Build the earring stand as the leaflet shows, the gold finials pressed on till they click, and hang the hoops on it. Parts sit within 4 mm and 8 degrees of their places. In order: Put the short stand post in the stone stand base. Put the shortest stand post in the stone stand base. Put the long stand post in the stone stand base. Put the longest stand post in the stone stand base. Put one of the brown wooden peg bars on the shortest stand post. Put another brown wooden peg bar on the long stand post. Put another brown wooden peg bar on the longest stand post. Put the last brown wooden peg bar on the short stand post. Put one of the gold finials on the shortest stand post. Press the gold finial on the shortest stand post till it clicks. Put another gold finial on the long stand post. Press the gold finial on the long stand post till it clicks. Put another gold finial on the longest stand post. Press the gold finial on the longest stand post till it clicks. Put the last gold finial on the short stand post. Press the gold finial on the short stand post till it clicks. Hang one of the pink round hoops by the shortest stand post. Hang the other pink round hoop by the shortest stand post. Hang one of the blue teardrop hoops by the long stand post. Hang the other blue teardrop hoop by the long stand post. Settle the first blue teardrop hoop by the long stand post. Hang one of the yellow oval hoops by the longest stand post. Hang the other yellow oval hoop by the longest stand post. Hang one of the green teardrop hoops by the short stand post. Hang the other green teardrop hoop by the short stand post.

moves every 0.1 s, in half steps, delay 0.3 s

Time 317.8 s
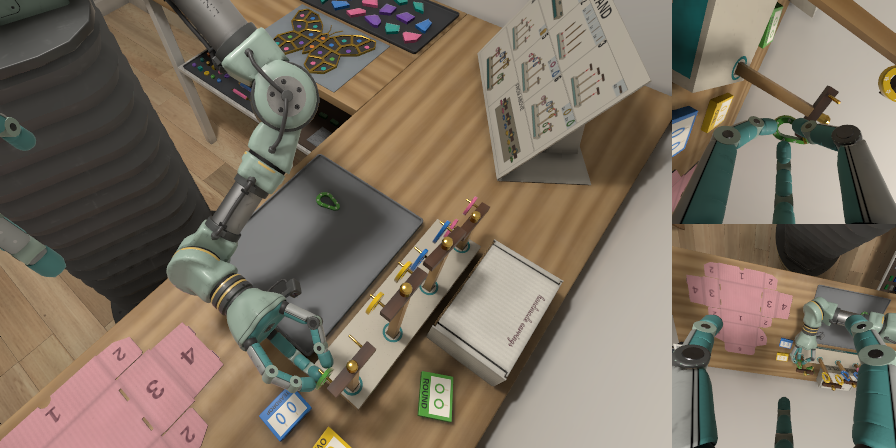C559 R430565286500600500586500551142t500418647i571541647m429541647e364517265 L491645272577511437560451564023t500519646i516491646m482489646e478602360

hold
Li502498500m498499500
Lt500500501i502499501m498499501
Lt500500501i501499501
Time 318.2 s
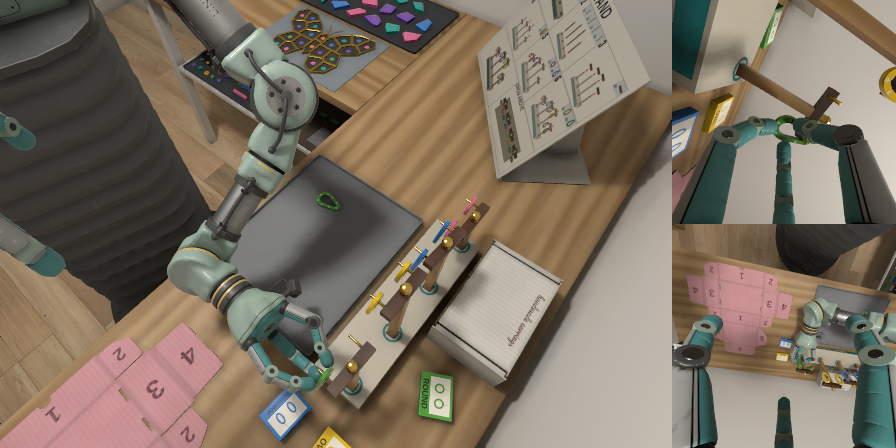C559 R430565286500600500586500551142t500418647i571541647m429541647e364517265 L491645272577511437560451564025t500521645i516491645m482489646e478602360

hold
hold
hold
L484494515t500504500i504498500m498499500
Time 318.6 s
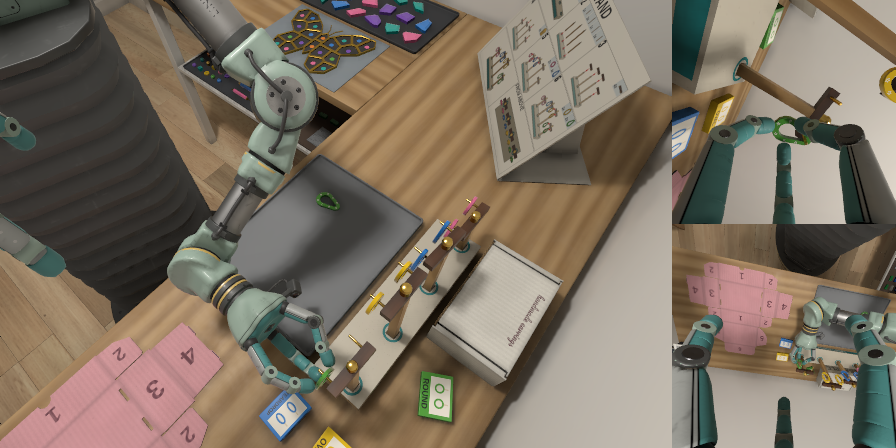C559 R430565286500600500586500551142t500418647i571541647m429541647e364517265 L491645272577511437560451564029t500522646i518489646m479488646e478602360

L472492528503500503500
L465496545511500509500i504498500
L470500557519500518500
L484508566524500527500e538484544
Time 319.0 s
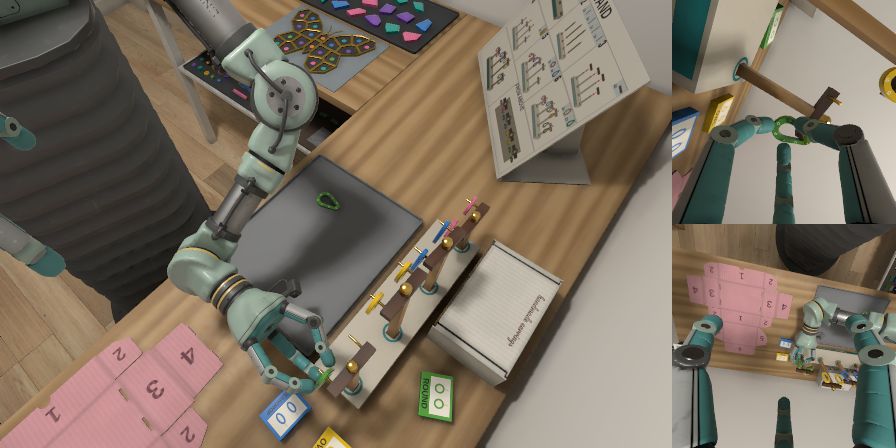C559 R430565286500600500586500551142t500418647i571541647m429541647e364517265 L490645273577511437560451564030t500523647i519489647m479488647e478602360

L499514574527500532500e547472549
L513520580529500535500
L519520583531500537500
L523520587531498537500
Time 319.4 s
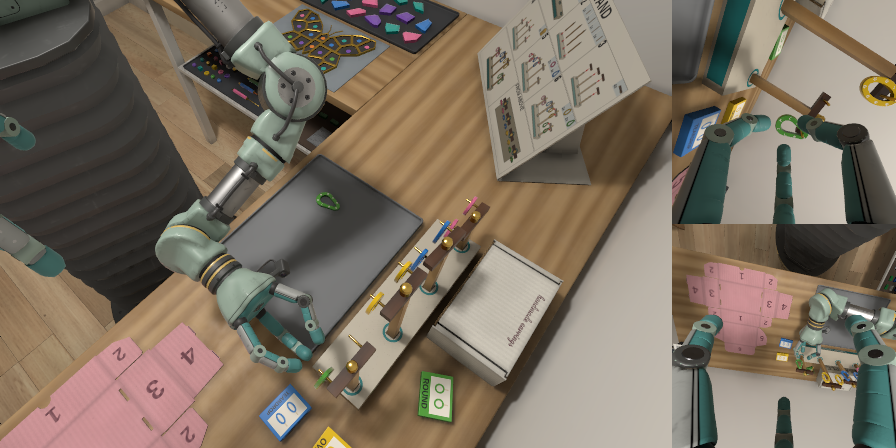C559 R430565286500600500586500551142t500418647i571541647m429541647e364517265 L486646281575523438564451559037t500526647i523487647m477487647e481602367

L520518590529498538500
L520516596529498538500
L518514597529500538500e551436565
L518512600529500538500
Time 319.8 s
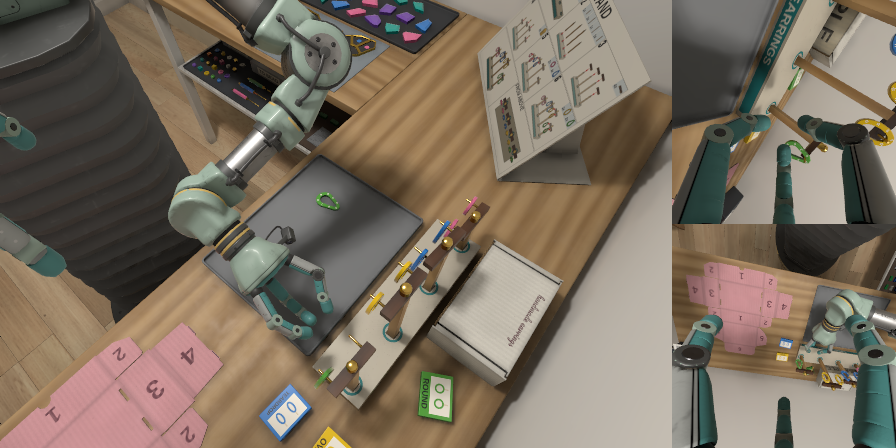C559 R430565286500600500586500551142t500418647i571541647m429541647e364517265 L489650294568548445573455551037t500526647i523487647m477487647e491596377

L515510600529500538500
L512506605529500538500
L508500607529500538500
L503496611529500538500
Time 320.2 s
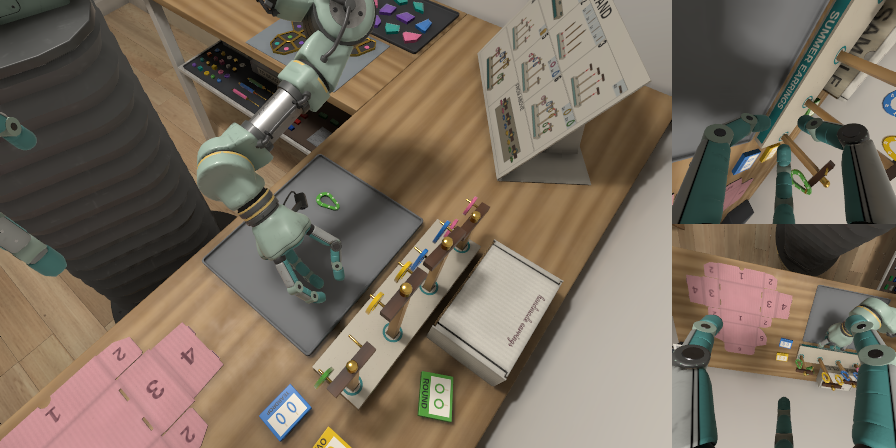C559 R430565286500600500586500551142t500418647i571541647m429541647e364517265 L492654311555570455582464544037t500526647i523487647m477487647e499587389

L499494612529500538500
L493492614529500538500
L490490614529500538500
L485492614529500538500
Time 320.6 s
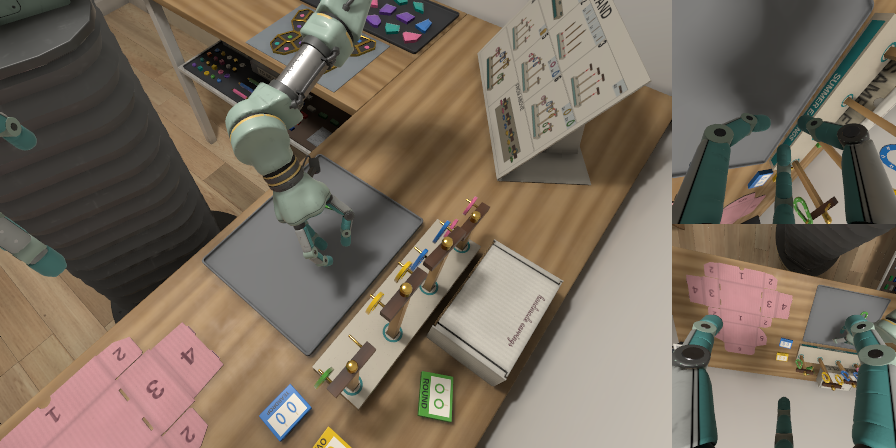C559 R430565286500600500586500551142t500418647i571541647m429541647e364517265 L494656328538587469589475539037t500526647i523487647m477487647e505575402

L479494608528502537500
L477504594527502532500
L480512573523502528500
L487512545518500519500
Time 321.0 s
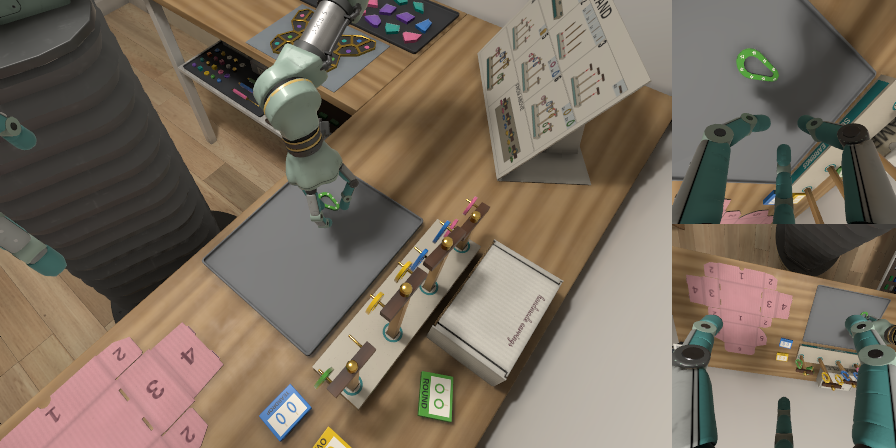C559 R430565286500600500586500551142t500418647i571541647m429541647e364517265 L493655348518597485593488536037t500526647i523487647m477487647e507566415

L492506521509500510500
L495500507
hold
hold
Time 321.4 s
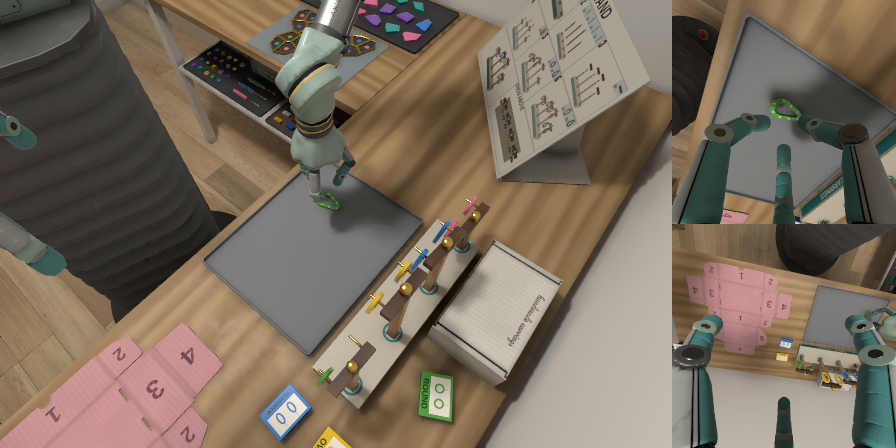C559 R430565286500600500586500551142t500418647i571541647m429541647e364517265 L490657362502600498594499534037t500526647i523487647m477487647e506562421

L499518501
L497538500
L497552500
L497550500
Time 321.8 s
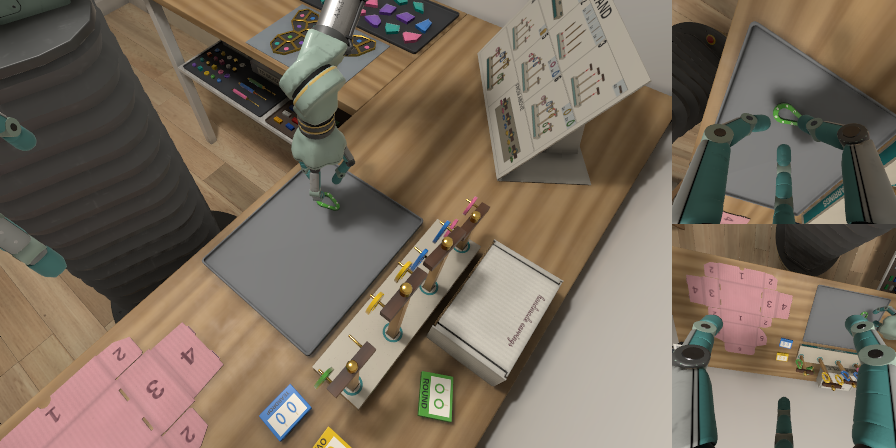C559 R430565286500600500586500551142t500418647i571541647m429541647e363517265 L490657363500600500594500534037t500526647i523487647m477487647e506562421

L497540503
L496530501
L496516501
hold
